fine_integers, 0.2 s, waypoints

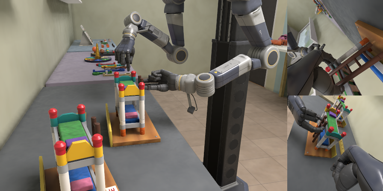R 363 -140 184, 0 1 -100, 70 72 1, 0, tips 21 44 80, 17 48 125, 6 43 74, -10 40 66, -22 39 59. L 387 59 156, 96 -28 -1, 28 96 5, 47, tips 14 -9 124, 24 -72 125, 7 -71 126, -10 -43 56, -22 -42 51. Base. Camera 796 898 426, -42 -85 -32, -90 44 -1
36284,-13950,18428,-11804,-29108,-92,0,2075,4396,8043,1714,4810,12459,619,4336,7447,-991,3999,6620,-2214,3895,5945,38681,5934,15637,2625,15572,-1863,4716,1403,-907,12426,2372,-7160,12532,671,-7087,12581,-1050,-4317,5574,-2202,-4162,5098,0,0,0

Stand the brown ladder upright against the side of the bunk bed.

36269,-13961,18432,-11804,-29109,-87,0,2150,4383,8041,1696,4806,12493,647,4373,7485,-993,3996,6679,-2231,3899,5927,38665,5901,15476,2634,15535,-1847,3245,1614,-3001,12190,2261,-6178,12323,627,-6137,12312,-1073,-4350,5553,-2159,-4158,5094,-2,-1,2
